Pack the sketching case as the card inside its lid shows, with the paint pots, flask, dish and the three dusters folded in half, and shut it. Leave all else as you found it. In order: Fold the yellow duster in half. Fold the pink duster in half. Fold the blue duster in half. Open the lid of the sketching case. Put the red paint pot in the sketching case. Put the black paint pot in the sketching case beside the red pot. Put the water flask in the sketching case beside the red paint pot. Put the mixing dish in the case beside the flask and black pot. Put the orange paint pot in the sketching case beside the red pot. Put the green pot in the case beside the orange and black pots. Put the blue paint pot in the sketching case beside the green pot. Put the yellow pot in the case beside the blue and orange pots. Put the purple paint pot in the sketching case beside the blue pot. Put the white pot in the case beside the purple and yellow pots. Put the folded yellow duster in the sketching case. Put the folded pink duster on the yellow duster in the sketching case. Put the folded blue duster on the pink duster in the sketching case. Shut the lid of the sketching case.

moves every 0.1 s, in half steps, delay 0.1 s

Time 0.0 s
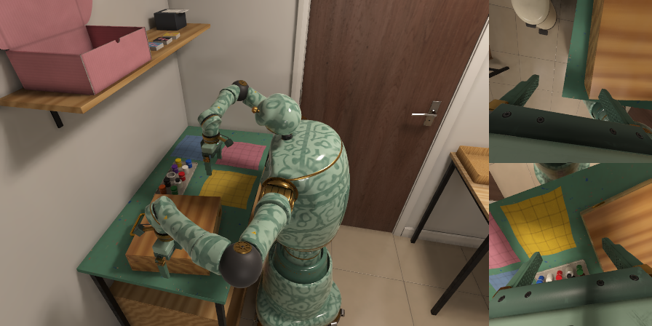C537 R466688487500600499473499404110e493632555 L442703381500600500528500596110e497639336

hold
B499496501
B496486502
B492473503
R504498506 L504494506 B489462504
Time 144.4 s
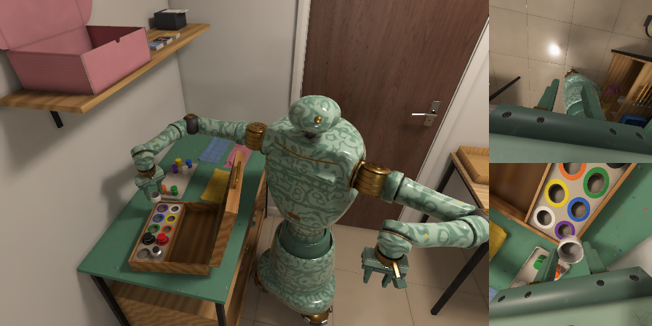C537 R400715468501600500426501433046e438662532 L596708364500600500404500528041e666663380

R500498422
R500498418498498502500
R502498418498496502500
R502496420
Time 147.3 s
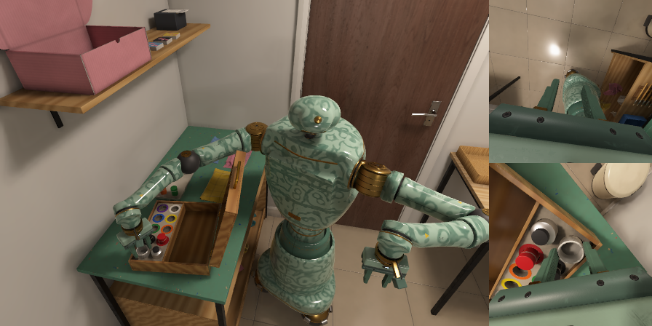C537 R401729409500600500429500429046e443669468 L596708364500600500404500528041e666663380

R500508502
R502506500
R502504500
R500504500
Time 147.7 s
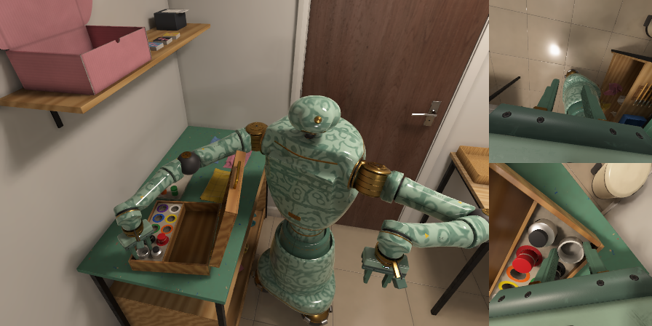C537 R401731409500600500429500429046e443670468 L596708364500600500404500528041e666663380

R500506502
R500498500
hold
hold
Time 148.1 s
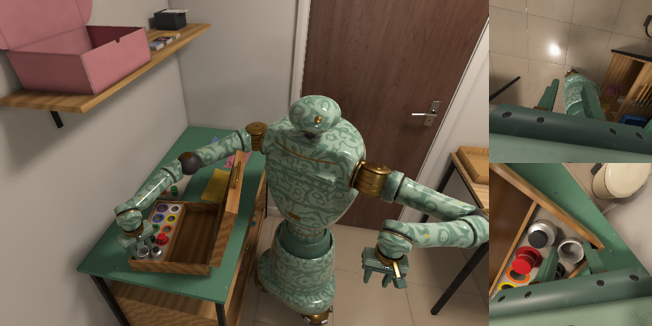C537 R401732409500600500429500429046e443670468 L596708364500600500404500528041e666663380

hold
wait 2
R500500502500500500510
R500498502500500500505
hold
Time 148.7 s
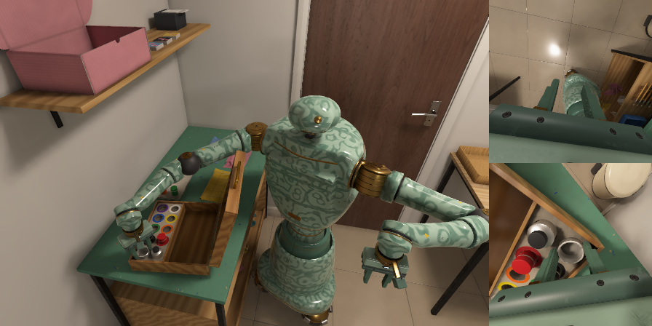C537 R401732409500600500429500429047e443670468 L596708364500600500404500528041e666663380

hold
hold
R502496500
R502490500
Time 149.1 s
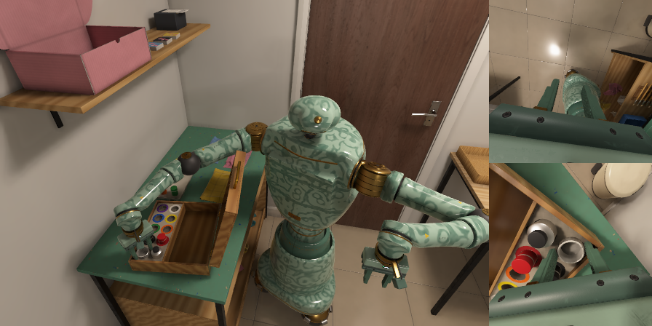C537 R401732409500600500429500429051e443670468 L596708364500600500404500528041e666663380

R500476500
R500460504
R501452516500504500500
R498454532500508500500
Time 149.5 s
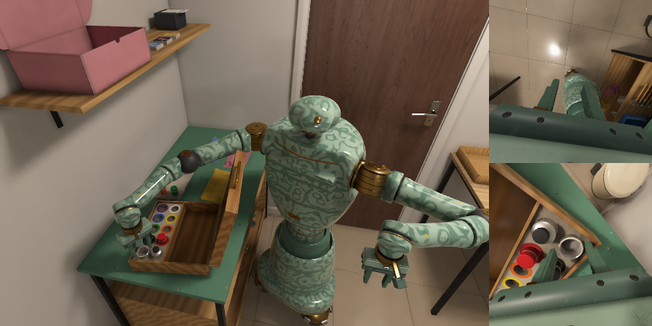C537 R401727409500600500429500429051e443667469 L596708364500600500404500528041e666663380

R496470552500514498500
R497490570500518498500
R496498581500522500500
R496500583500522500497
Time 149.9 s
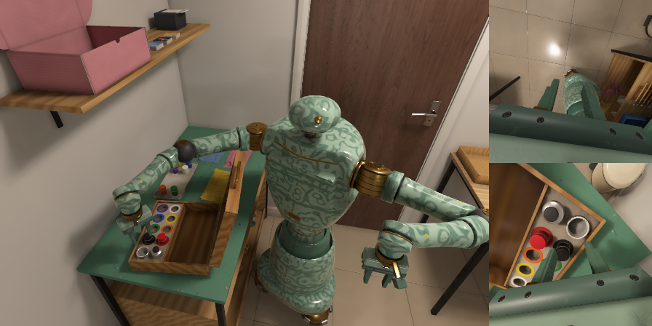C537 R401720420500600500423500436051e437663483 L596709364500600500404500528041e666663380

R496500584500522498500
R496502584500522498500
R496502583502522500500
R496502583502522500500
